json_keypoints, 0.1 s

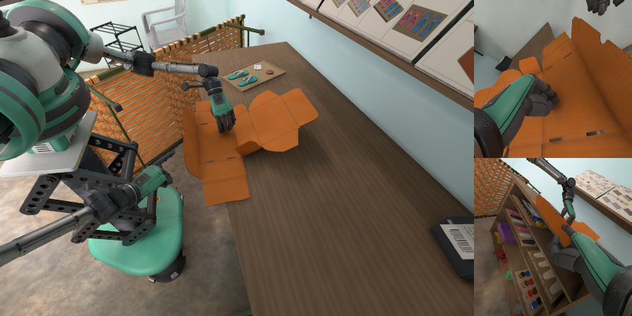R 301 -163 797, 31 32 -89, 59 67 45, 0, tips 39 83 86, 27 144 96, 6 40 64, -10 38 58, -22 38 54. L 521 30 816, 5 -11 -99, -16 98 -11, 0, tips 14 -54 119, 22 -53 125, 5 -42 118, -13 -55 121, -27 -57 109. Base. Camera 476 -617 1369, 10 66 -75, 98 -20 -4
{"right": {"points": [262.8, -201.8, 904.0, 294.6, -169.7, 792.3, 306.4, -156.4, 801.4], "thumb": [38.8, 83.1, 85.7], "index": [26.9, 144.4, 96.0], "middle": [5.6, 40.2, 64.2], "ring": [-9.5, 38.2, 58.3], "little": [-22.1, 37.9, 54.3]}, "left": {"points": [515.4, 43.2, 935.6, 519.7, 40.1, 815.3, 522.9, 20.5, 817.6], "thumb": [13.7, -54.4, 119.1], "index": [21.6, -53.2, 124.9], "middle": [4.8, -42.0, 118.5], "ring": [-12.7, -55.2, 121.3], "little": [-27.4, -56.7, 109.0]}, "base": [0.0, 0.0, 0.000]}

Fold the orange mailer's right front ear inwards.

{"right": {"points": [270.3, -212.2, 908.5, 297.0, -185.4, 794.2, 308.8, -171.3, 802.0], "thumb": [38.5, 83.1, 85.5], "index": [26.5, 143.3, 96.7], "middle": [5.6, 40.2, 64.3], "ring": [-9.6, 38.2, 58.3], "little": [-22.1, 38.0, 54.3]}, "left": {"points": [515.5, 43.1, 932.7, 519.5, 40.7, 812.3, 522.8, 20.7, 814.6], "thumb": [15.0, -39.6, 124.3], "index": [21.0, -55.2, 125.7], "middle": [4.1, -54.2, 125.2], "ring": [-12.7, -54.4, 121.4]}, "base": [0.0, 0.2, 0.000]}
